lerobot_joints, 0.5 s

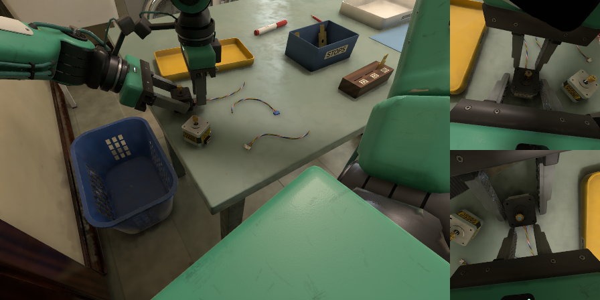R joints -28 134 32 120 123 -66 -19, 476 -280 25, 1 3 -100, 92 -40 0, 30. L joints 125 -6 -132 86 30 42 -102, 494 -241 22, -33 -74 -58, -92 40 1, 54. Torso joints 359. Camera 113 -51 345, 49 -41 -77, -64 -77 0
{"right_j1.pos": -28.4, "right_j2.pos": 134.3, "right_j3.pos": 32.1, "right_j4.pos": 120.5, "right_j5.pos": 122.7, "right_j6.pos": -66.4, "right_j7.pos": -19.3, "right_grip.pos": 28, "left_j1.pos": 125.3, "left_j2.pos": -6.3, "left_j3.pos": -132.2, "left_j4.pos": 85.6, "left_j5.pos": 29.8, "left_j6.pos": 41.6, "left_j7.pos": -102.1, "left_grip.pos": 49, "t1.pos": 358.7}

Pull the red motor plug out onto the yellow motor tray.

{"right_j1.pos": -29.4, "right_j2.pos": 134.5, "right_j3.pos": 31.7, "right_j4.pos": 120.9, "right_j5.pos": 121.8, "right_j6.pos": -65.2, "right_j7.pos": -18.8, "right_grip.pos": 25, "left_j1.pos": 125.0, "left_j2.pos": -6.0, "left_j3.pos": -131.9, "left_j4.pos": 85.8, "left_j5.pos": 29.3, "left_j6.pos": 41.1, "left_j7.pos": -102.3, "left_grip.pos": 42, "t1.pos": 358.4}
